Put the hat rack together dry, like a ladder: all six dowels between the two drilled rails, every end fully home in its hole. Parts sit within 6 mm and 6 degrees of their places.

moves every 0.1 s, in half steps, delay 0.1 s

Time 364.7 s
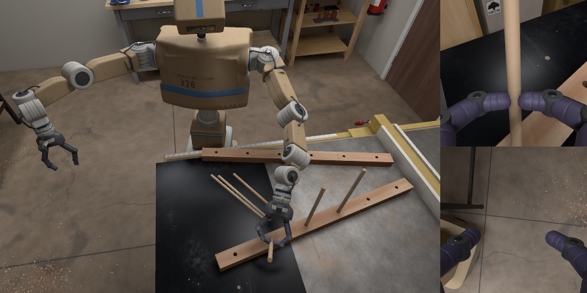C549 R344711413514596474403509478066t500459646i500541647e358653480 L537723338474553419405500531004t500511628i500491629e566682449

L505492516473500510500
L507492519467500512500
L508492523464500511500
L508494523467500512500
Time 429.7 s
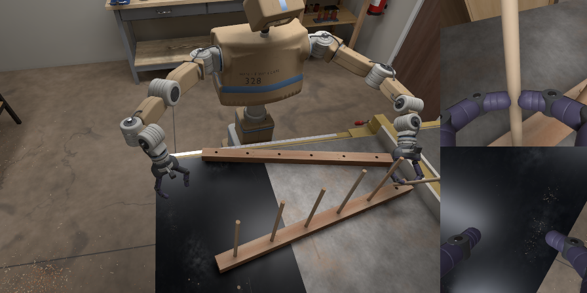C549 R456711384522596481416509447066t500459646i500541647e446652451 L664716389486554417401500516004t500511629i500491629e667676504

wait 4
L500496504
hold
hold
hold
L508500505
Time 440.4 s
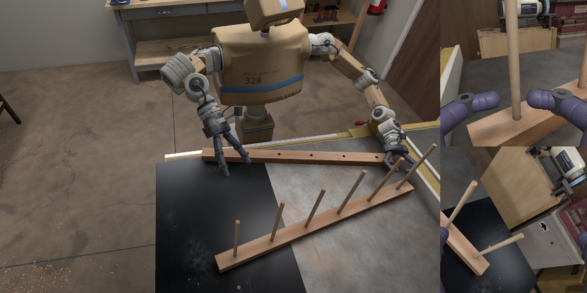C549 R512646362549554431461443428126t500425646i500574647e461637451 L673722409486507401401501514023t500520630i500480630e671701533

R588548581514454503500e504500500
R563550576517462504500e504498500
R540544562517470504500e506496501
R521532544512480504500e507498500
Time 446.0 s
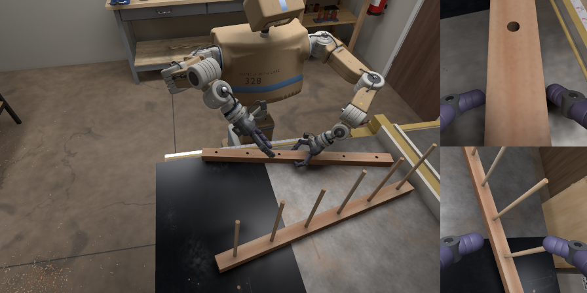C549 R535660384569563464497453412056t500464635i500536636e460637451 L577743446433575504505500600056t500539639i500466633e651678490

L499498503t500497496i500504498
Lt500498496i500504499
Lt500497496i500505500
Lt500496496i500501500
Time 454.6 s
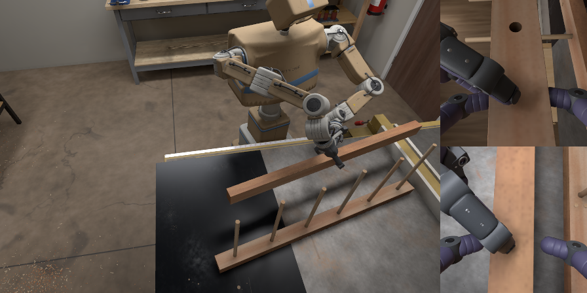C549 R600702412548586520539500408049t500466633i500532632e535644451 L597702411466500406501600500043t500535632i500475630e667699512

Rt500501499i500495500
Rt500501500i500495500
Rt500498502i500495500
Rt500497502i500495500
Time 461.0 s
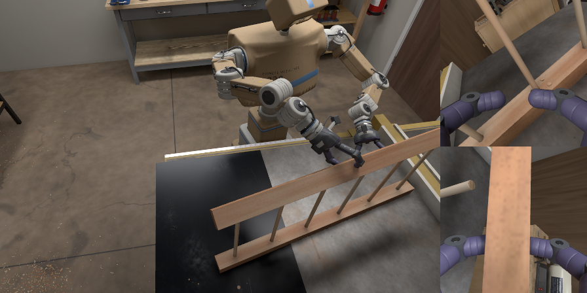C549 R591657366575546452519416450029t500472630i500517631e505638443 L641711411500528404411543512020t500522630i500485631e678701523

L535540458510454538500t500495500i500505500
L529542460505456534500t500496500i500505500
L522538467501460528500t500496500i500505500
R498494508 L516528473498466523500t500496500i500505500
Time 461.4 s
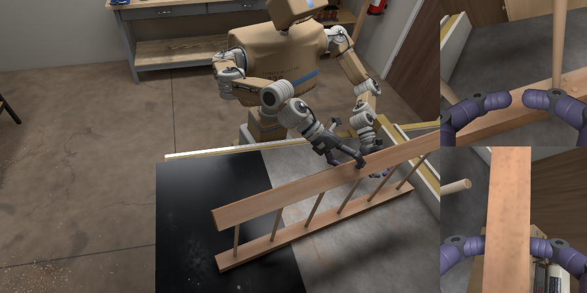C549 R591657365575545451519415450029t500472630i500517631e506638443 L651722401522541412402512482007t500515630i500491631e666704515

L511520481498474515500t500495500i500503500
L505512490497484509500t500495500
L503502498t500495500
Lt500495499
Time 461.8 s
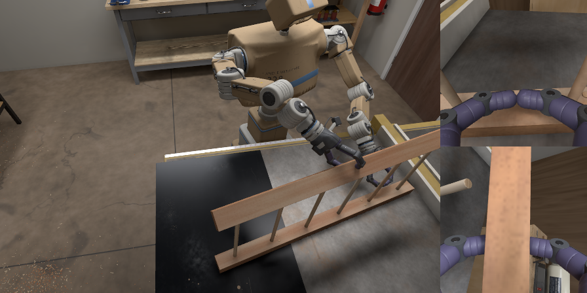C549 R591657365575545451519415450029t500472630i500517631e505638443 L654727396533544416407500464000t500510631i500495631e658704510

Lt500499498i500503498
Lt500499498i500505497
L499496503t500499498
Li500504498
R500494507
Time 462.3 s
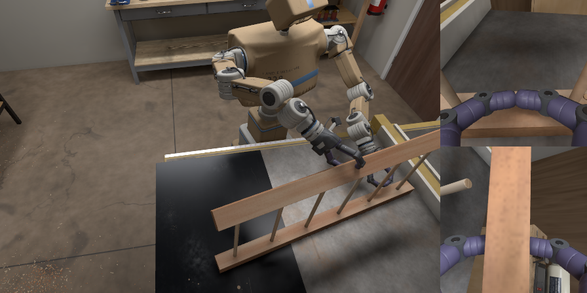C549 R591657365575545451519415450029t500472630i500517631e505638443 L654727396533544416407500463000t500509630i500496631e658704510

R503494508
hold
Li500503498
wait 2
R500496504 L502500499500498500500t500499499
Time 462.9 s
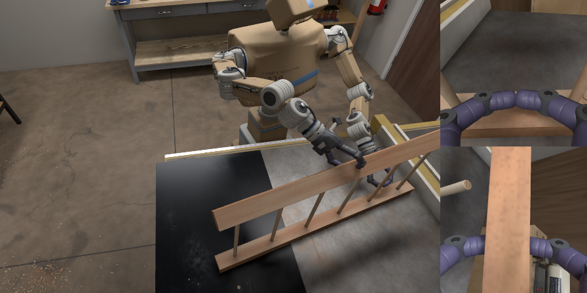C549 R592657365575545451519415450029t500472630i500517631e506638443 L654727396533544416407500463000t500509630i500496630e657704510

R502500499501500502500 L506506491
R505508492 L510514482
R505514485501500502500 L514518477i500502499
R506520487503500501500 L512522478
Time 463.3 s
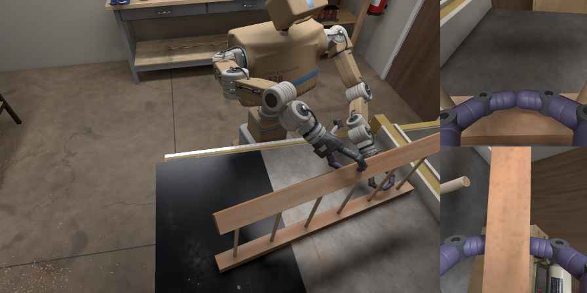C549 R593659363575546452520416450029t500472630i500517631e509638443 L655730392534544417407500462000t500509630i500496630e655703508

R503520491504500502500e550512504 L509524485
R502514499e541510505 L504526495
R500506504e531510504 L501524502
R498502508e521508503 L502524506
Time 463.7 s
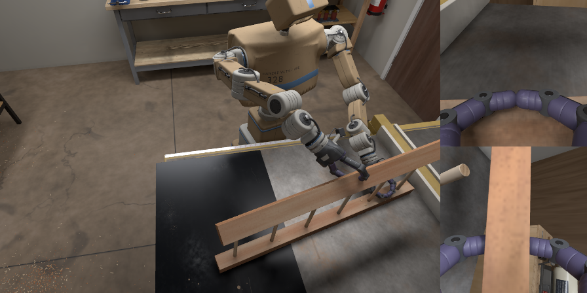C549 R594663359574548453521417448029t500472630i500517631e517640444 L657736389534544417407500462000t500509630i500496630e650702505

Re515506502 L502520506
L502520506t500496498i500507496
L502524506t500489493i500517487
Lt500483487i500526478
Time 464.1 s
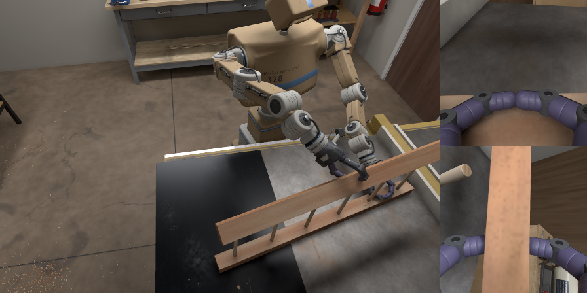C549 R594663360574548453521417448029t500472631i500517631e519641445 L657738388534542416407499462000t500508629i500496630e648702504

Lt500482487i500526477
L504522509t500483488i500526479
hold
R500496507
R500500507
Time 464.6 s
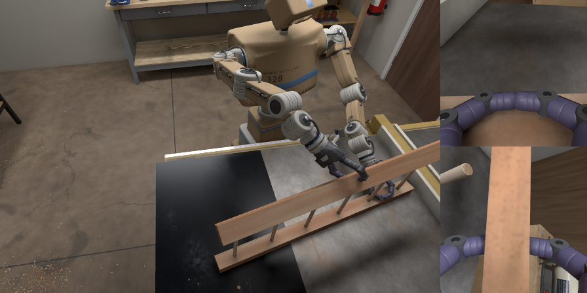C549 R594664359574548453521417448029t500472631i500517631e519641445 L657738388533543416407499462000t500507628i500497628e648701504

R499506506
R497510509
R495510518
R491504527
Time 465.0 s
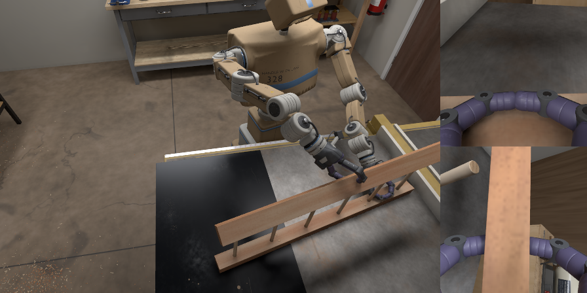C549 R594666360574548453521417448029t500472631i500517631e517642444 L657738388533543416407499463000t500507628i500497628e648701504

R490498533
R489494535
R489494535
R492494529
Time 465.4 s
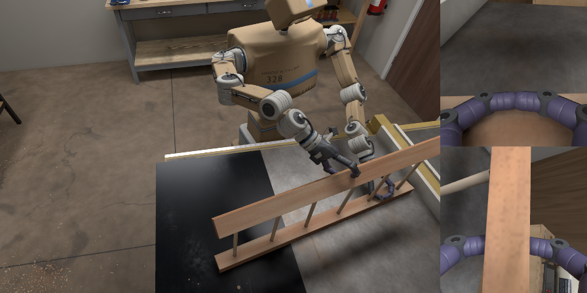C549 R591667366574548453520417448029t500472631i500517631e505643441 L657738388533543416407499463000t500507628i500497628e648701504

R494494520
R497496514
hold
hold
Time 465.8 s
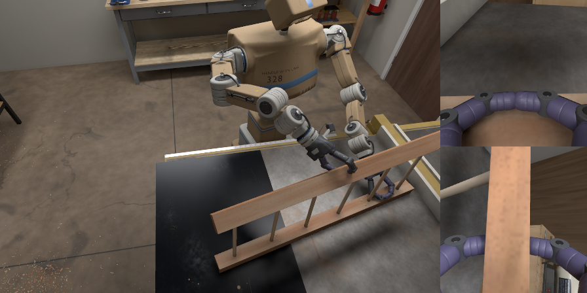C549 R590667368574547453520417448029t500472631i500517631e500644441 L656738388533543416407499463000t500507628i500497628e648701504

hold
R504496507
R510496508
R513496509
R510496508
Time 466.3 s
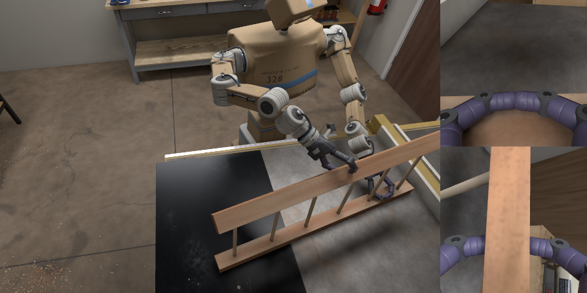C549 R591667369574548453521417448029t500472631i500517631e501644441 L656738388534543416407499462000t500507628i500497628e648701504

R498496504
R487496501
R480496499
R481498496
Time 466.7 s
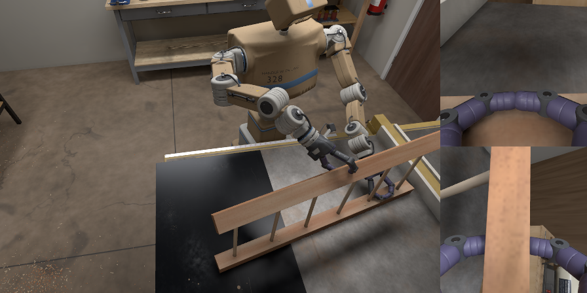C549 R590667368574548453521417449029t500472631i500517631e501644441 L656738388533543416407499463000t500507628i500497628e648701504

R490498499503500501500
R502496506500500500500
R509498511496500498500
R510498512491500497500
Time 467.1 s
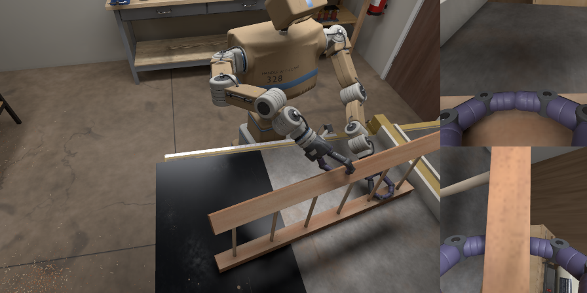C549 R589667368575547453521417449029t500472630i500517631e500644441 L657738388533543416407499462000t500507628i500497628e648701504

R506498513484500494500
R503496512477500491500
R500498512474500488500
R499498513472498490500e463532498
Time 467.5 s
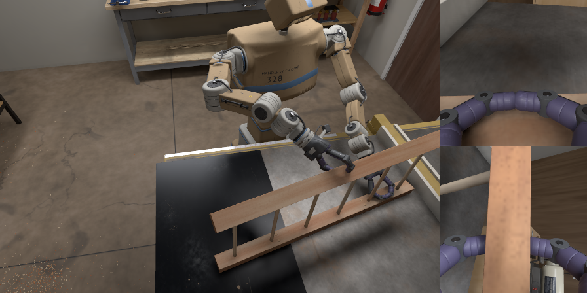C549 R590667369577537447516410460029t500472630i500517631e494649440 L657738388533543416407499462000t500507628i500497628e648701504

R498500511472498490500e467532500
R499500510472500490500e472534501
R499502510475500490500 Le493496497
R498502508477500491500
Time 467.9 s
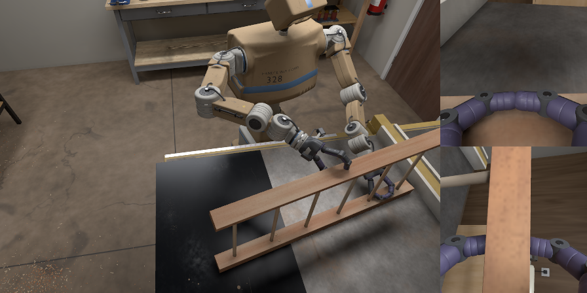C549 R589667371579519442508403479029t500472630i500517631e486656440 L656738388533543416407499462000t500507628i500497628e648702504

R499504506477500491500
R500504504478500492500
R502506503481500493500
R503504501485500495500
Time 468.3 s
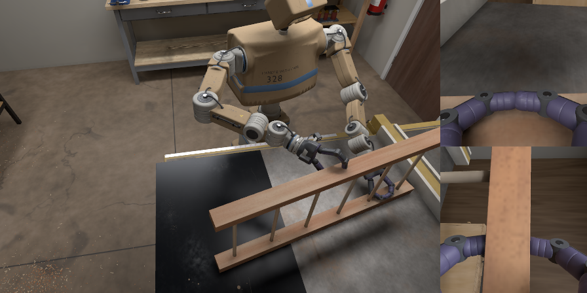C549 R589668371580505440502400494029t500472630i500517631e483662440 L656738388533543416407499463000t500507628i500497628e648701504

R503502498488500496500
R503498498
R502496499496500498500
hold
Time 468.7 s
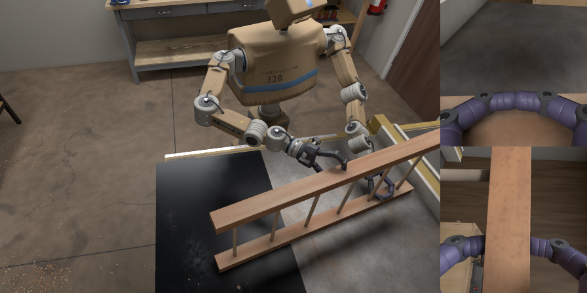C549 R589669371580499440500400500029t500472630i500517631e484666440 L657738388533543416407499463000t500507628i500497628e648701504

hold
hold
R504496500
R506498494
R507504493
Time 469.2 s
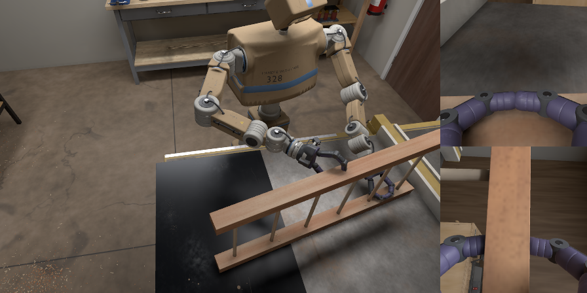C549 R589669370580499440499400501029t500472630i500517631e484666440 L657738388533543416407499463000t500507628i500497628e648701504

R507510493
R507512496
R503510498
R503506501
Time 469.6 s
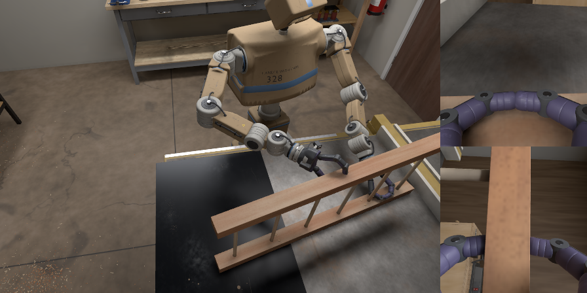C549 R590671368580498440499400501029t500472630i500517631e486668440 L657738388533543416407499463000t500507628i500497628e648701504

Ri500472477
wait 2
R503510501
R503516501
R503526501
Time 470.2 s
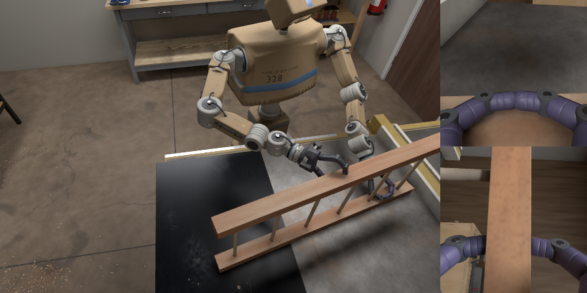C549 R590671368580498440499400501029t500472630i500518631e486668440 L657738388533543416407499463000t500507628i500497628e648700504

R503534501
R503538501
R503540501
R503538501
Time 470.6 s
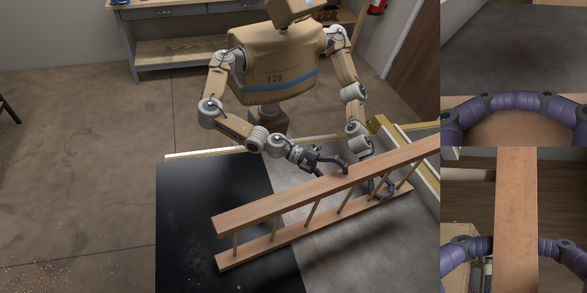C549 R590673368580496440497400503029t500478629i500523631e487670440 L657738388533543416407499463000t500507628i500497629e647700503

hold
hold
R501526502
R501516502
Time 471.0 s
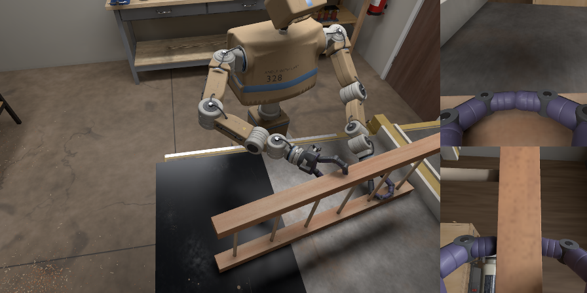C549 R590673368580496440497400503029t500480629i500525631e487671440 L657738388533543416407499463000t500507628i500497629e647700503

R503500501
R503488501
R501480502i500466479
R502476503
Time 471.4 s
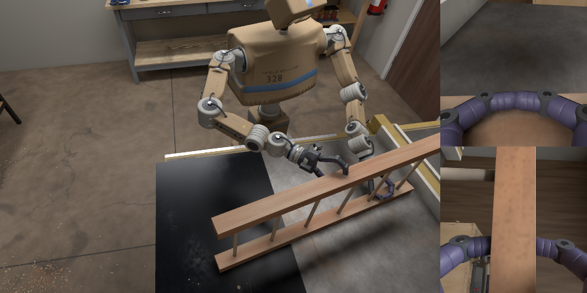C549 R590672368580498440499400501029t500476629i500522631e487669440 L657738388534543416407499462000t500507628i500497629e648700503

R502478503t500518490i500471481
Re502490499
hold
hold
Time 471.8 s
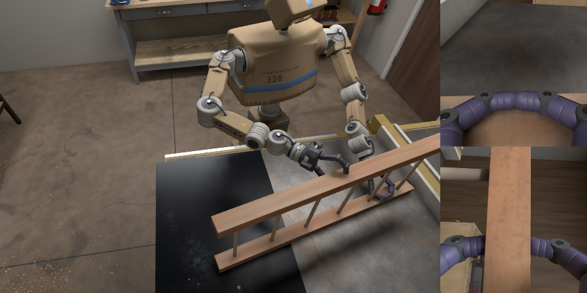C549 R590670368580499440500400501029t500472630i500518630e486667440 L657738388533543416407499463000t500507628i500497629e648701504

R501500502
R501508502i500474482
R502520503
R502524503t500522488
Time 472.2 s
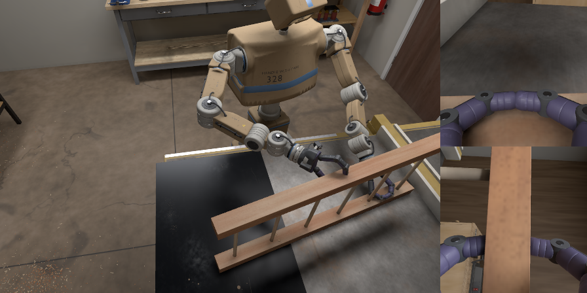C549 R590671368580498440499400501029t500472630i500518630e486668440 L657738388533543416407499463000t500507628i500497629e648701504

R502530503
R502532503
R501520502t500518490i500469480
R501508502
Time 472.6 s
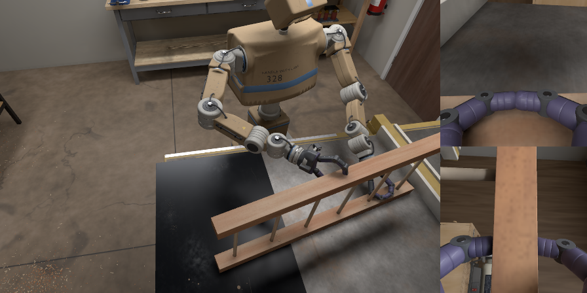C549 R590673368580496440497400502029t500477629i500523631e487670440 L657738388533543416407499463000t500507628i500497629e648700503

R501498502
R502492503
R504492502
hold
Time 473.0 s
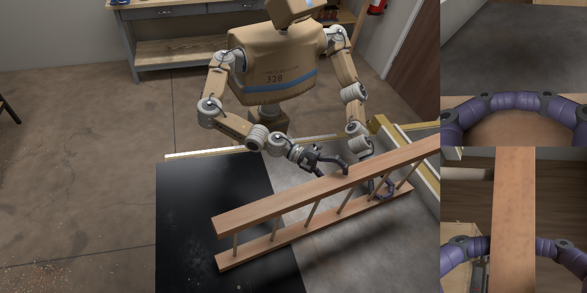C549 R590672368580498440499400501029t500475630i500521631e486669440 L657738388533543416407499463000t500507628i500497629e648701504

hold
R502496503
R502494503
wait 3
R502498503t500517491i500474484
Rt500507497i500488495
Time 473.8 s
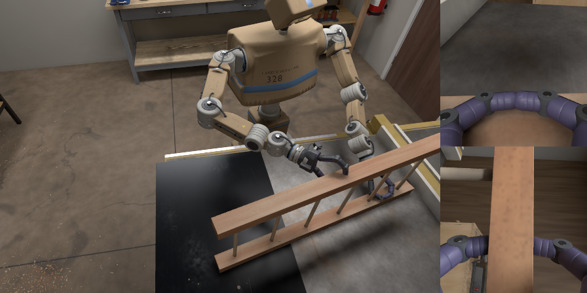C549 R590672368580499440499400501029t500474630i500520631e486669440 L657738388533543416407499463000t500507628i500497629e648701504

Rt500499500i500500501
Rt500497500i500503500
Rt500496500i500505500
Rt500491503i500516503
Rt500487509i500517506
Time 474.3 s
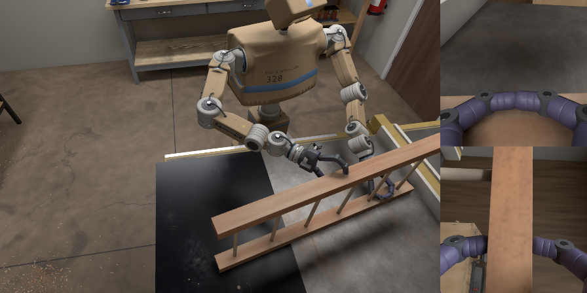C549 R590672368580498440499400501035t500471630i500522631e486669440 L657738388533543416407499463000t500507628i500497629e648701504

Rt500493506i500512505
Rt500499503
Rt500503499
hold
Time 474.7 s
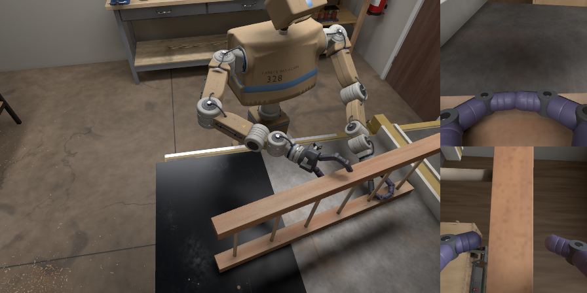C549 R590672368580498440499400501060t500461637i500537637e486669440 L657738388533543416407499463000t500507628i500497629e648701504

L504518509
R500498504t500499500 L504512509
R495498515t500499501 L504500509
R490498528 L503484512
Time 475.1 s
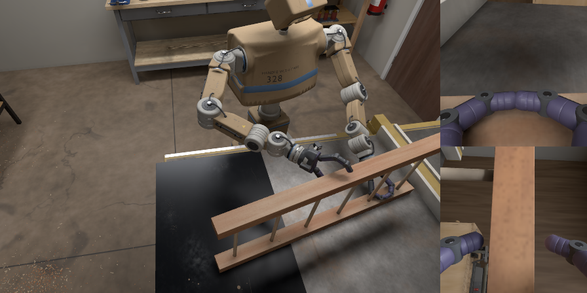C549 R590672368580499440499400501058t500463636i500537637e486669440 L657738388533543416407499463000t500507628i500497629e648701504

R481496548 L499470520
R472494563 L491458530
R463494571 L485460543t500488491i500519484
R457498570e446500520 L481466555t500503498i500499496
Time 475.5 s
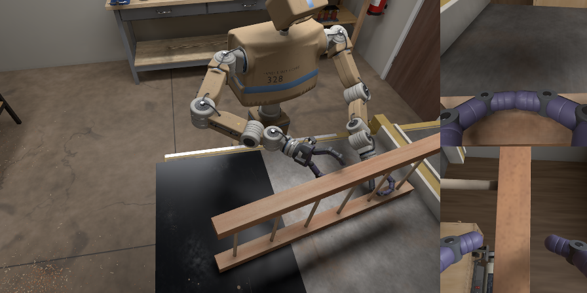C549 R586672376580499440499400501059t500462637i500537637e478669442 L656733391534544417407500462000t500507628i500497629e653703507

R456500564e446496523 L478472559t500516501i500481501
R453498561 L477478560t500518503i500477502e532510524
R462500548 L479480556
R474498533 L481482555
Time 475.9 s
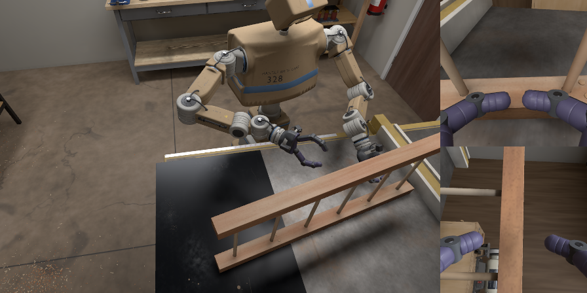C549 R577672390580499440499400501059t500462637i500537637e466669447 L651727403534544417407500463018t500520629i500485629e661706513

R489498519 L484488546t500502500
L491492530
L495494515t500500499
hold
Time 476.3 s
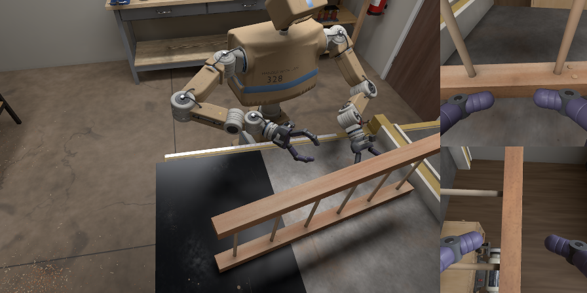C549 R573672394580499440499400501059t500462637i500537637e461669450 L648725412534544417407500463035t500526631i500475631e665707517

L500498504
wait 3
L502498503
R503496501 L504498502
hold
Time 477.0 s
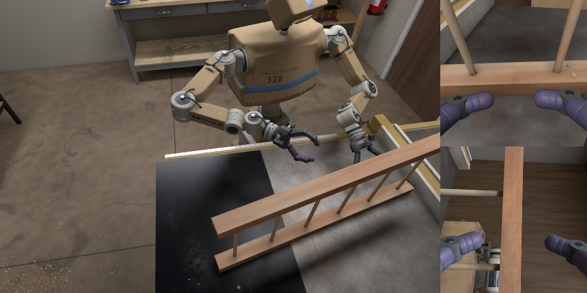C549 R573672394580499440499400501059t500462637i500537637e461669450 L647725412534544417407500462035t500526630i500474631e666706517

R501496502 L502498503
hold
hold
hold
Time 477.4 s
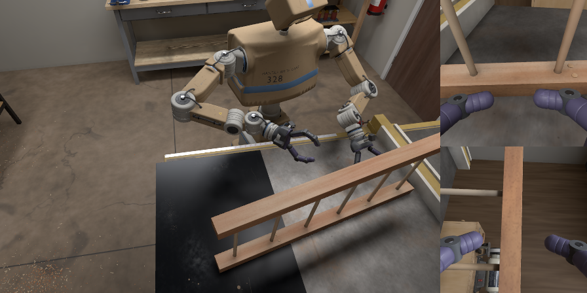C549 R573672394580499440499400501059t500462637i500537637e462669450 L648725412534544417407500462035t500526630i500474631e666707517

hold
hold
hold
hold
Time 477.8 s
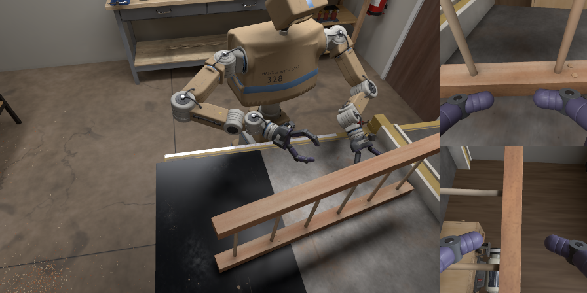C549 R573672394580499440499400501059t500462637i500537637e462669450 L648725412534544417407500462035t500526630i500474631e666707517

hold
hold
hold
hold
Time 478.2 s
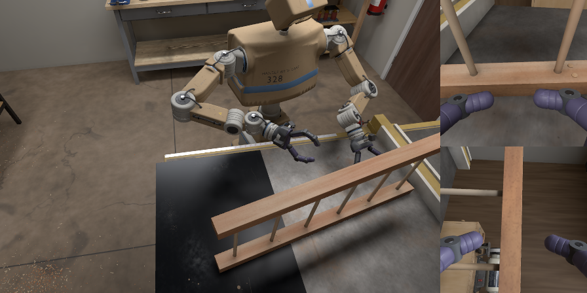C549 R573672394580499440499400501059t500462637i500537637e462669450 L648725412534544417407500462035t500526630i500474631e666707517

done
